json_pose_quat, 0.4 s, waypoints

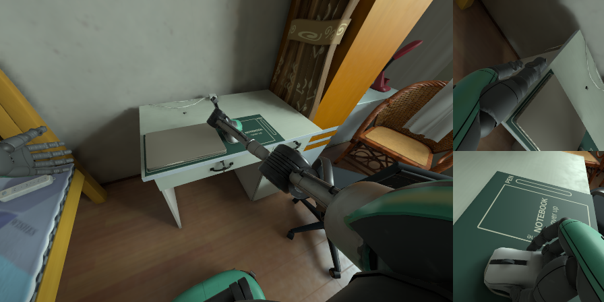R 710 -328 778, 45 -6 -89, -10 -99 2, 32, tips 15 15 124, 15 80 125, 6 45 62, -10 43 56, -22 42 50. L 567 217 986, 41 -88 -25, -60 -47 65, 34, tips 69 -88 87, 32 -133 108, 6 -141 114, -21 -133 109, -46 -112 94. Base. Head -23 37. Camera 144 -34 1274, 63 -31 -71, -39 -92 6
{"right": {"position": [0.710, -0.328, 0.778], "rotation": [0.021, 0.971, -0.046, 0.233], "gripper": 0.032, "thumb": [0.015, 0.015, 0.124], "index": [0.015, 0.080, 0.125], "middle": [0.006, 0.045, 0.062], "ring": [-0.010, 0.043, 0.056], "little": [-0.022, 0.042, 0.050]}, "left": {"position": [0.567, 0.217, 0.986], "rotation": [0.493, 0.774, -0.154, 0.366], "gripper": 0.034, "thumb": [0.069, -0.088, 0.087], "index": [0.032, -0.133, 0.108], "middle": [0.006, -0.141, 0.114], "ring": [-0.021, -0.133, 0.109], "little": [-0.046, -0.112, 0.094]}, "base": [0.000, 0.000, 0.000], "head": [-0.402, 0.653]}

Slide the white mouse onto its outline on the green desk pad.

{"right": {"position": [0.711, -0.327, 0.777], "rotation": [0.031, 0.970, -0.071, 0.231], "gripper": 0.018, "thumb": [0.017, 0.023, 0.123], "index": [0.016, 0.073, 0.125]}, "left": {"position": [0.568, 0.217, 0.986], "index": [0.033, -0.134, 0.106], "ring": [-0.021, -0.132, 0.109], "little": [-0.046, -0.111, 0.094]}}
